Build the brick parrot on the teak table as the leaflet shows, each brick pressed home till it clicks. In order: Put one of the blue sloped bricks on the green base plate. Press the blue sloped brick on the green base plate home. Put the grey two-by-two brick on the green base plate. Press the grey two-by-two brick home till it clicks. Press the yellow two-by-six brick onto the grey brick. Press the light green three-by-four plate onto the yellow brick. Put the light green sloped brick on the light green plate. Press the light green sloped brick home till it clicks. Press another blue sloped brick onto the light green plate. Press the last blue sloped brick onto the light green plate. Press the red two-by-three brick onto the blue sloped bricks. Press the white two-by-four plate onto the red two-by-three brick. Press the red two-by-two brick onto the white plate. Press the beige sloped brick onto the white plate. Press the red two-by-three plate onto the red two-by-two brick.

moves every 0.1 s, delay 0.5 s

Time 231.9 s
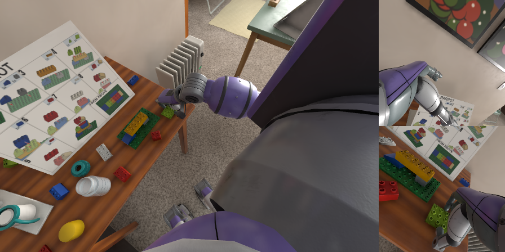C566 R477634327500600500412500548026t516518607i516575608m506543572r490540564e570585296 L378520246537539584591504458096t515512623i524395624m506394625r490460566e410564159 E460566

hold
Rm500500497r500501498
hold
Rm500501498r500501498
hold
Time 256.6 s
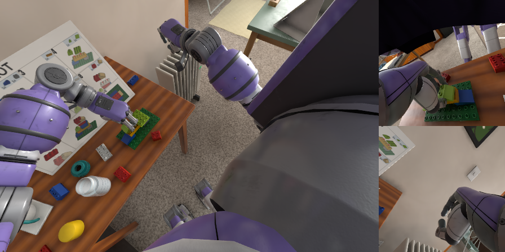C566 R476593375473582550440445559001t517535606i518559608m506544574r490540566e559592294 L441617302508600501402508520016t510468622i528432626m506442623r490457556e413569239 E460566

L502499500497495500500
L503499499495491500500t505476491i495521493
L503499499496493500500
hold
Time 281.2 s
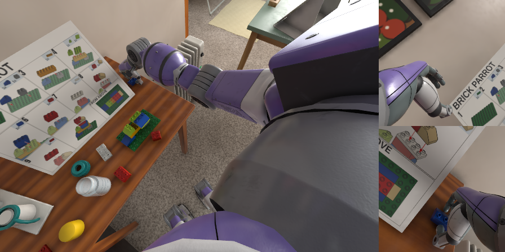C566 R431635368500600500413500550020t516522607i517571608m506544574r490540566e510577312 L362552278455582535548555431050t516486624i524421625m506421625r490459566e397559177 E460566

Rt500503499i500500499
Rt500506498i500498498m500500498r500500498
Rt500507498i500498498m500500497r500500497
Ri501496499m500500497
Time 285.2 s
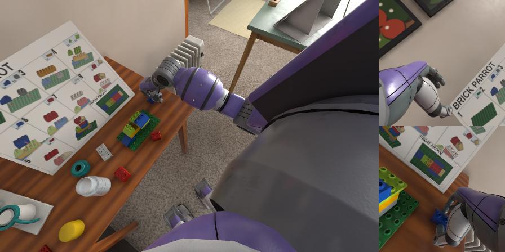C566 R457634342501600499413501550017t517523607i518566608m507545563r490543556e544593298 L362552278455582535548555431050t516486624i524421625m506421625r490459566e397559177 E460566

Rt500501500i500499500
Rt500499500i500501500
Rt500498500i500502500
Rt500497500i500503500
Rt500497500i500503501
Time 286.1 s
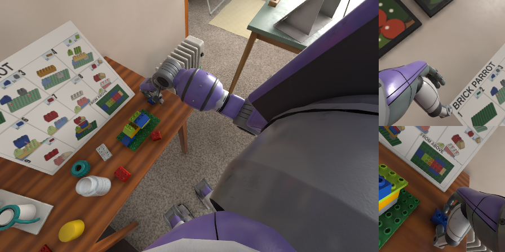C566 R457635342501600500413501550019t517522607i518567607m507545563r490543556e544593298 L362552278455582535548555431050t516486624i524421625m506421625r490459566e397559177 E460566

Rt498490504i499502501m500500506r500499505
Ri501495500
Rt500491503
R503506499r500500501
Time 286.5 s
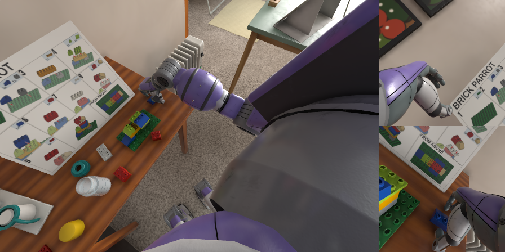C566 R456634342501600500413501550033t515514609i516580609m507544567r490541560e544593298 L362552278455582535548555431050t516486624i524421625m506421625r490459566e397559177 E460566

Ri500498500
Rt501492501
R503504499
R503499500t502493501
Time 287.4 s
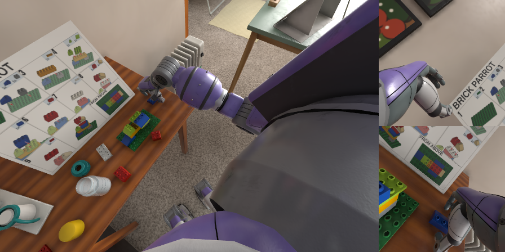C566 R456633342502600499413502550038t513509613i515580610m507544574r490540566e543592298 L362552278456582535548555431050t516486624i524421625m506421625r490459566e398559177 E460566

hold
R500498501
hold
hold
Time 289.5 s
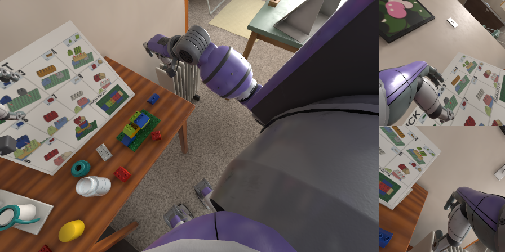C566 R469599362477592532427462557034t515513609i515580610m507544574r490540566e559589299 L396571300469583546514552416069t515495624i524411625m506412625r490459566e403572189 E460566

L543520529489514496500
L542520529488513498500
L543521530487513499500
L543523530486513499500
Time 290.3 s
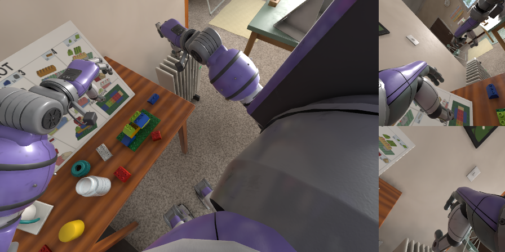C566 R476593375473582550440445558034t515513609i515580610m507544574r490540566e560591294 L434589325492592539482538409069t515495624i524411625m506412625r490459566e410578217 E460566

L512534510487513500500
L504528505490509500500
L501522502494505500500
L500512500
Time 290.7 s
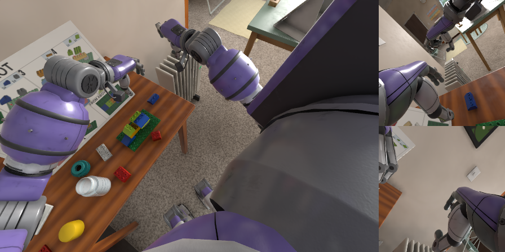C566 R476593375473582550440445558034t515513609i515580610m507544574r490540566e560591294 L452601336498598520465518408069t515495624i524411625m506412625r490459566e417574237 E460566

L500504499500501500500
hold
hold
L499510499t500496500i500503500m500503500
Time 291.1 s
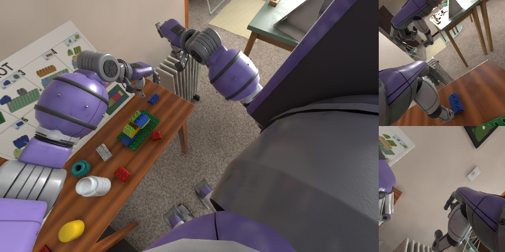C566 R476593375473582550440445558034t515513609i515580610m507544574r490540566e560591294 L458616341499600501448500415069t515495624i524411625m506412625r490459566e426570250 E460566

L499519497t500494500i500505500m500505500
L499523497t500494500
L499519499t500495500i500505500m500505500
L500516499t500495500i500505500m500505500
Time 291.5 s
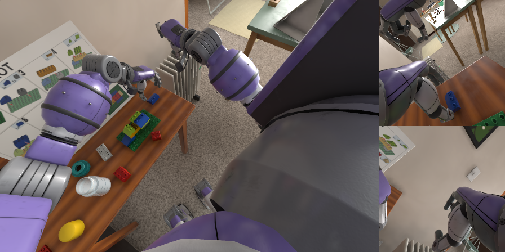C566 R476593375473582550440445558034t515513609i515580610m507544574r490540566e560591294 L458618341499600500447500416069t515495624i524411625m506412625r490459566e426570250 E460566

L500509500t500496500i500505500m500505500
L500505500t500496500i500505500m500505500
Lt500496500i500505500m500505500
Lt500496500i500505500m500505500
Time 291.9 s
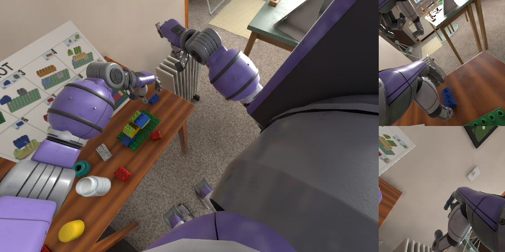C566 R476593375473582550440445558034t515513609i515580610m507544574r490540566e560591294 L458624340500600500447500415060t515490624i524415625m506416625r490459566e427572249 E460566

Lt500496500i500505500m500505500
Lt500493499m500503499
L500501500t502475495i499511498m500510497r500500497
Lt504460487i498518495m499517494
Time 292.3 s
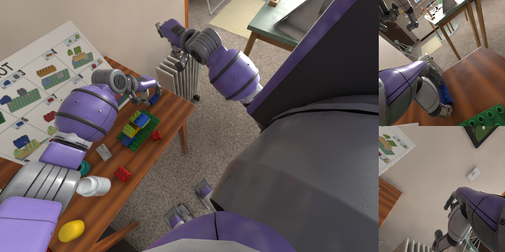C566 R476593375473582550440445558034t515513609i515580610m507544574r490540566e560591294 L458629340500600500447500415049t515485624i523421625m506421625r490459566e429574248 E460566

L500501500t505456484i498521494m499520493r500500497
Lt505456483i498523493m499522492r500500497
Li498524494
L500501500r500500497
Lr500499497
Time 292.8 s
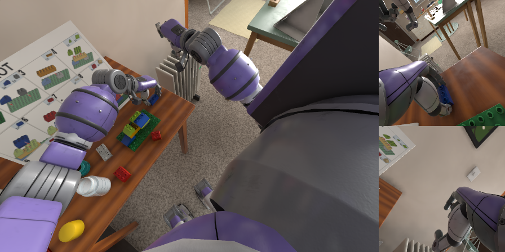C566 R476593375473582550440445558034t515513609i515580610m507544574r490540566e560591294 L458629340499600500447500415043t515483624i524425626m506425625r490459566e429574248 E460566

L500499500
L500490500i498524493m499523492r500499497
L499479499501500500500
L497469492508501500500e479499484
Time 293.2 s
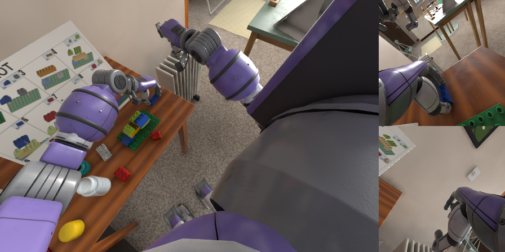C566 R476593375473582550440445558034t515513609i515580610m507544574r490540566e560591294 L458629340500600500447500415041t515481624i524425625m506425625r490459561e429574249 E460566

L494464483515501500500t504456483r500499499
L488467469518501501500
L484475458516502502500
L482481455504502501500
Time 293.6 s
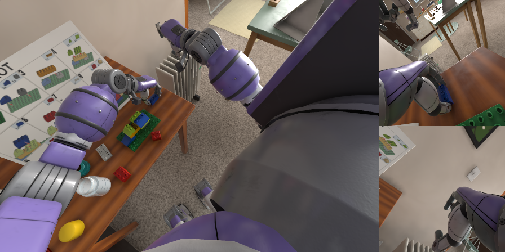C566 R476593375473582550440445558034t515513609i515580610m507544574r490540566e560591294 L458628340500600500447500415041t515481624i524425625m506425625r490458558e428574248 E460566

L483486459491501499500
L486496469483501498500
L489506477481502498500
L494514488487501499500
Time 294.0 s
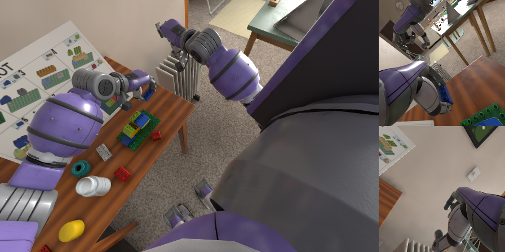C566 R476593375473582550440445558034t515513609i515580610m507544574r490540566e560591294 L455614333498598518446514417041t515481624i524425625m505426625r490457556e418576236 E460566

L498515496494500499500
L500511499497500500500
hold
hold
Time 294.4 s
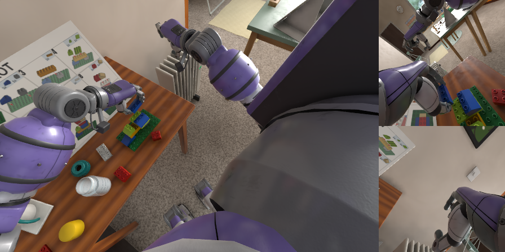C566 R476593375473582550440445558034t515513609i515580610m507544574r490540566e560591294 L448609315499600509444507418041t515481624i524425625m505426625r490457556e407573223 E460566

hold
L502501499
L503502498500501500500
L503503499
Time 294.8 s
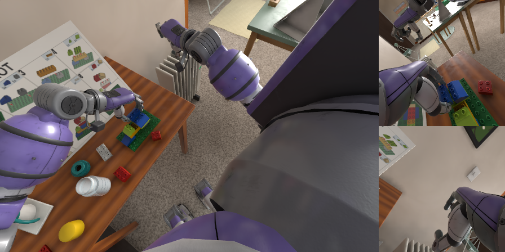C566 R476593375473582550440445558034t515513609i515580610m507544574r490540566e560591294 L447614312500600500443500418041t515481624i524425625m505426625r490457556e408573224 E460566

L501503500
L500504500
L500505500
L500507500
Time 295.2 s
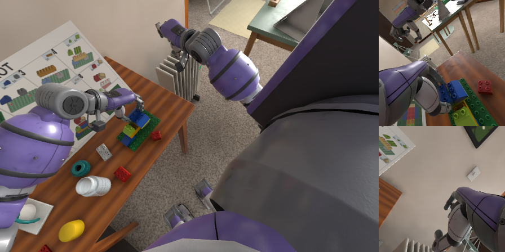C566 R476593375473582550440445558034t515513609i515580610m507544574r490540566e560591294 L447614312500600500443500418041t515481624i524425625m505426625r490457556e408573224 E460566

L500511499
L500514499
L499516499
L499514499
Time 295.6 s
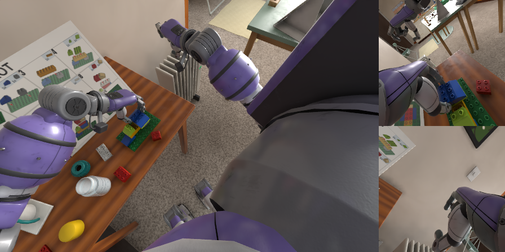C566 R476593375473582550440445558034t515513609i515580610m507544574r490540566e560591294 L447615312500600500443500418041t515481624i524425625m505426625r490457556e408574224 E460566

L499514499499500500500
hold
L499512499
L499507499
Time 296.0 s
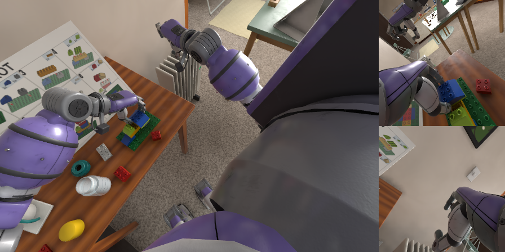C566 R476593375473582550440445558034t515513609i515580610m507544574r490540566e560591294 L447617312500600501443500418041t515482624i524426625m505426625r490457556e409574224 E460566

L499501499
L499500499
hold
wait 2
L500500500t503465489i498517496m500516494
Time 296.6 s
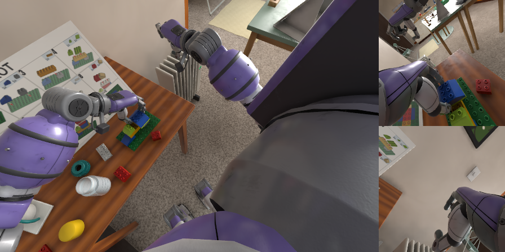C566 R476593375473582550440445558034t515513609i515580610m507544574r490540566e560591294 L448617312500600500443500418041t515482624i524426625m505427625r490457556e409574224 E460566

Lt501488498i499506499m500506499
L500499500t500501500i500499500m500499500
L501498501t500501500
L501494501t500501500i500498500m500498500
L500490501t500501500i500498500m500498500
L500487500t500504500i500495500m500495500r500501501
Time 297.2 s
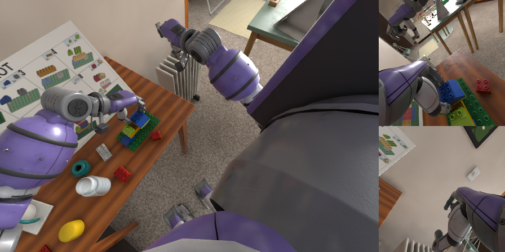C566 R476593375473582550440445558034t515513609i515580610m507544574r490540566e560591294 L447616312500600500443500418041t515482624i523426625m506426625r490457556e409574224 E460566

L500485500t500503500m500496500r500501505
L500490500t500501500i500498500m500499500r500502506
Lt500498500i500501500r500502506
Lm501501500r500501505
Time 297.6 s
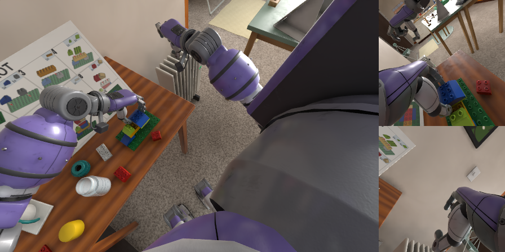C566 R476593375473582550440445558034t515513609i515580610m507544574r490540566e560591294 L448615312500600500443500418046t515485624i524424625m506424625r490457556e409574224 E460566

Lt500498500
L500500500r500500502
Rt500498504i500503505m499500505
Rt501492510i502511512m499505523 Lr500500501
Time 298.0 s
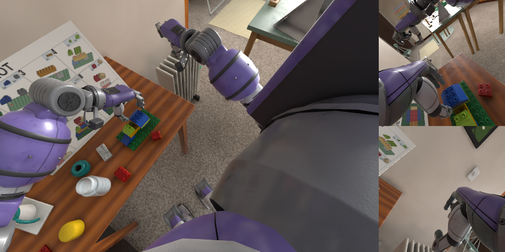C566 R476593375473582550440445558034t515513609i515580610m507544574r490540566e560591294 L448610312500600500443500418052t515488624i524420625m506421625r490459561e407572225 E460566

Rt502484513i504519513m498528544
Rt500480510i506519508m499551544
Rt500484504i506513502m498553526
Rt500490500i505505500m503535507
Rt499496499i503502500m502518500
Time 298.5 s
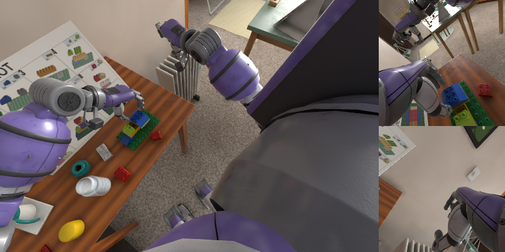C566 R476593375473582550440445558035t515513610i515581612m506544575r490540566e560591294 L448610312500600500443500418049t515486624i524421625m507421625r490460565e408572225 E460566

hold
Rt499499500
hold
hold
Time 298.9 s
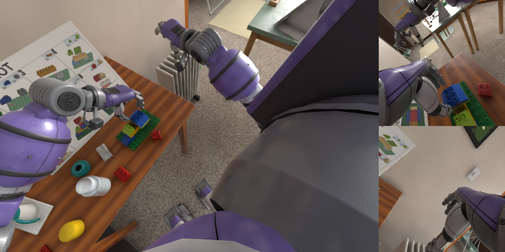C566 R476593375473582550440445558094t516491624i522605624m504595625r490540566e560591294 L448610312500600500443500418049t515486624i524421625m507421625r490460566e408572225 E460566

R497501490499499500500t500509501i500497501m500496500 L500490500
R493503479498498501500t500512501i500491501m500490500 L499478499501499500500
R489505468497497501500t500512501i500489501m500487500 L496466498505494500500
R487505460497497502500t500506500i500488500m500487500 L492460495508488501500
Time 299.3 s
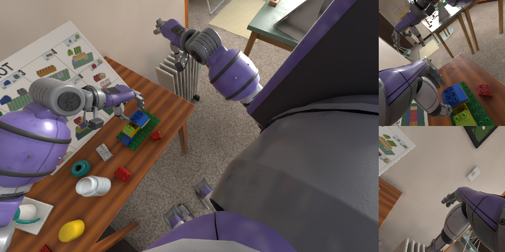C566 R476593375473582550440445558096t515488623i524606624m506606625r490540566e560591294 L448610312500600500443500418049t515486624i524421625m507421625r490460566e408572225 E460566

R486505455497497502500t500506500i500496500m500494500 L481460490510485501500e484490478
R485506453497497502500i500495500m500496500 L469465486511485501500
R483506450496496502500t500505500i500499500 L460470483511485501500
R483506451495496503500t500508500i500496500m500496500r500500498 L458476482511485500500
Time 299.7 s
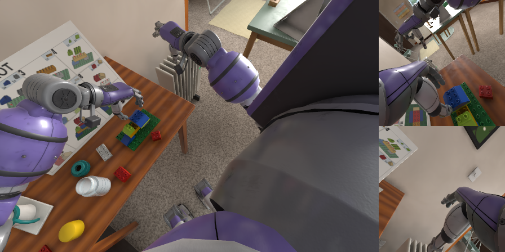C566 R475594371472583549440445558092t515495624i524602625m506602625r490540566e560592292 L448606312500600501443500418049t515486624i524421625m507421625r490460566e406571225 E460566

R484506452495496503500t500501500i500500499m500499500r500499500 L457479482511485501500
R485506452495496503500t500498500i500499500r500500501 L456481481510485502500
R485505452495496503500r500500501e499502473 L456482481510485502500
R484505451494496503500e503500480 L455482481510485502500
